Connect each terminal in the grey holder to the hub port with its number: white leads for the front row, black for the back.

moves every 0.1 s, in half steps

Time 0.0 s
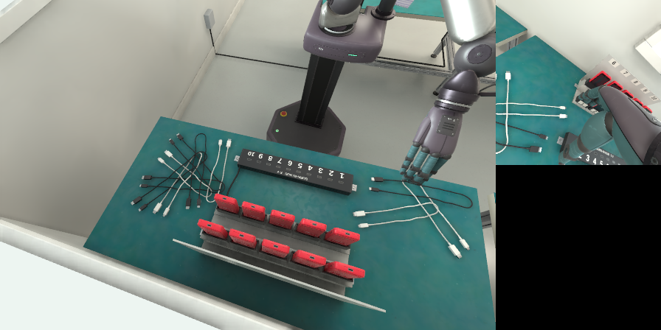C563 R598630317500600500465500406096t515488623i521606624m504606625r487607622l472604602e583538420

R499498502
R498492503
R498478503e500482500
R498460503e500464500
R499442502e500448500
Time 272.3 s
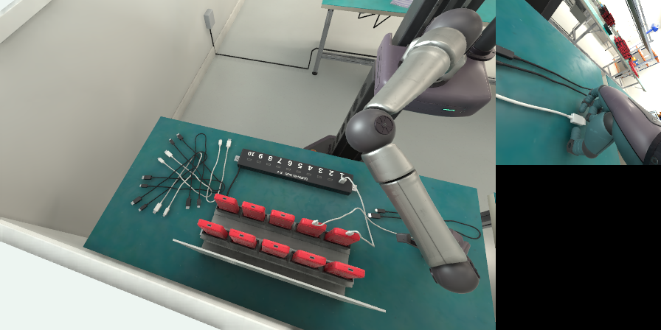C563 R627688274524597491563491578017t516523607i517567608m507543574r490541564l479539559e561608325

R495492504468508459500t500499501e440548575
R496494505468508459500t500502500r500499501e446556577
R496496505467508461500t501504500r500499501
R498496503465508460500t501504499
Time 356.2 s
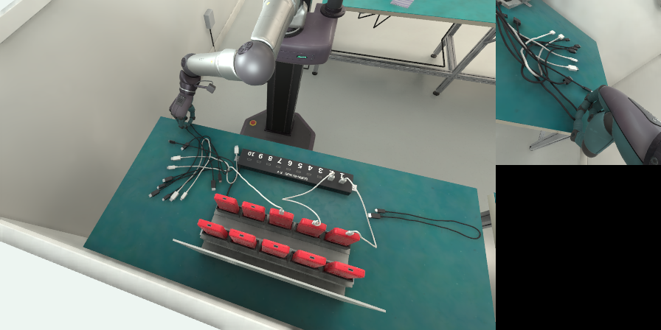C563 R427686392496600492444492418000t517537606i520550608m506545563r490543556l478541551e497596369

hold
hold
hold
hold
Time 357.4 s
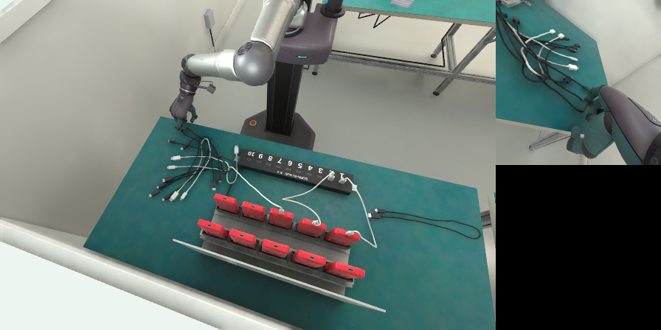C563 R426686392496600492444491418018t517525606i516573608m506543574r490541563l479539559e497596369

Ri499503500r500500502
R500484503r500500502
R500464503i500498500
R499434502i500497500r500499501e514460498
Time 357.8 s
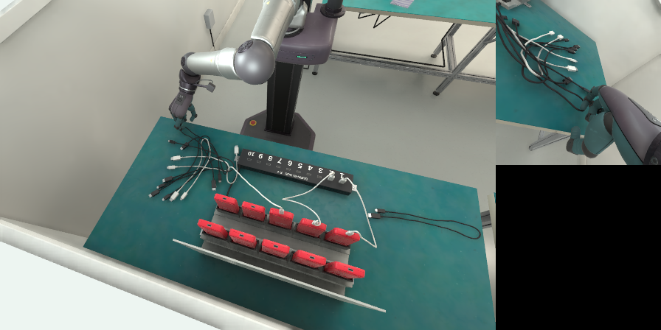C563 R426684393496600492444491418019t517524606i516574607m506543574r490541565l479539559e497595369

R500414500i500497500r500499501e518446499
R500422500i500497500e518452499
R502448501i500497500
hold
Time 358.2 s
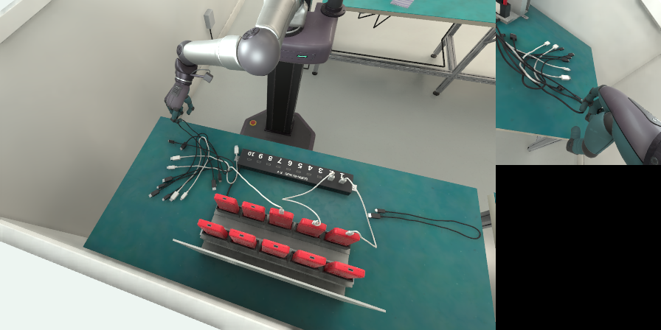C563 R426673392496600492444491418017t517525606i517570607m506543574r490540566l479539559e500588369

Ri500498500
hold
hold
hold
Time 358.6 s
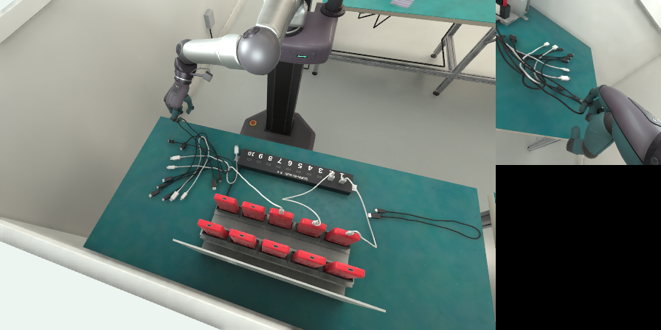C563 R426673392496600492444491418016t517525606i517569608m506543574r490540566l479539559e500587369

hold
hold
R502500501i500501500
hold
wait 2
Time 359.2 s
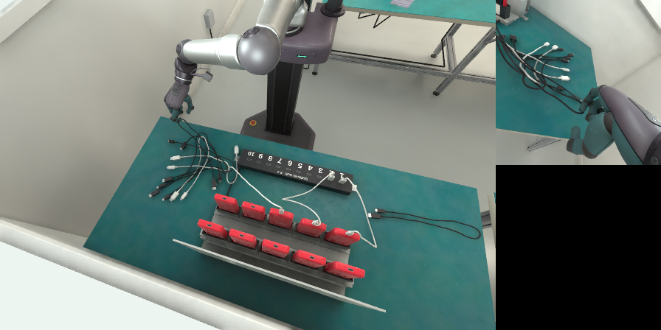C563 R427673392496600492444491418017t517525606i517569608m506543574r490540566l479539559e500587369

R505512506t499491501i498510501
R509528512t497486508i498512507
R511540516t498488508i499511507
R510544517i499508507
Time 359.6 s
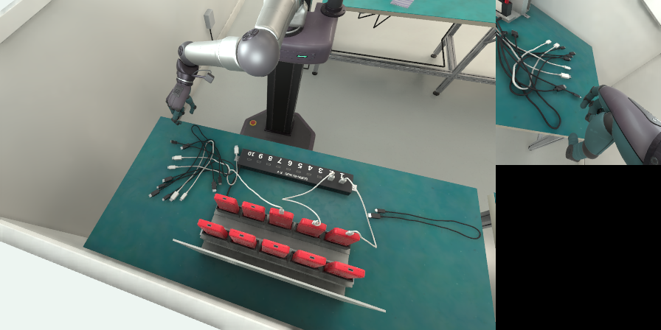C563 R427676393496600492444491418034t515513613i515581614m506543574r490540566l479539559e499589369

R508534513t499497503i500503503
R507520510
R518508513t500499501
R530498517e512506497
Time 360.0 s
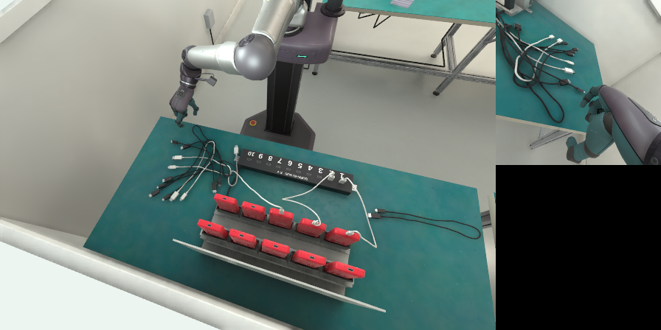C563 R429680395496600492444491418039t514510616i515585617m506543574r490540566l479539559e498592369

R536480522
R535458520
R524434515
R516422509e526450499
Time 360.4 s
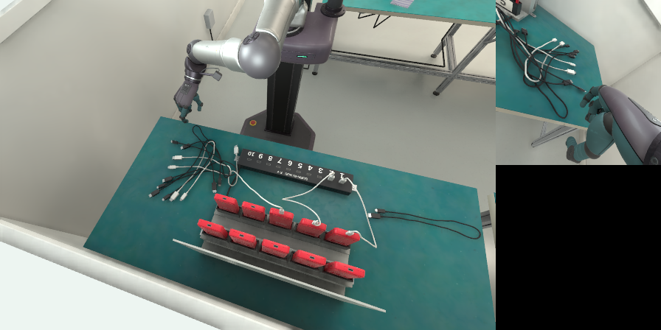C563 R434676398496600492444491418039t515509616i515584617m506543574r490540566l479539559e501589368

R509436504
hold
hold
hold
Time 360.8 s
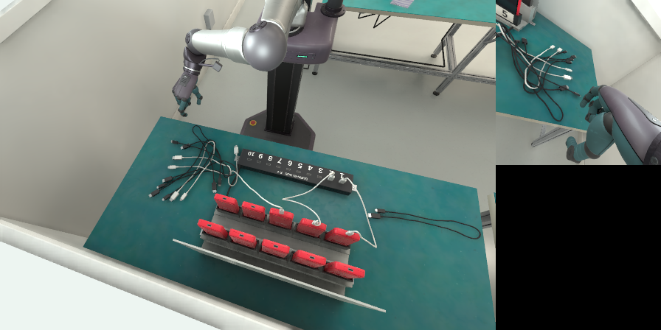C563 R435668398496600492444491418039t515509616i515584617m506543574r490540566l479539559e503584368

hold
hold
R520490483500512500500t501510491i501488491
R543484465500526500500t502512491
